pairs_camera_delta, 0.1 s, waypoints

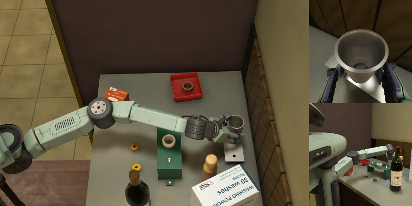R 313 110 1603, 68 8 73, 49 69 -54, 62. Base. Camera 1442, -4 -60 -80

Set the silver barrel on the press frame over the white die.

position x=-48 y=-41 z=-49 rotation rx=+0.2 ry=+0.4 rz=+0.0 grip=-9 | base forward=+0 left=+0 turn_left=+0.0
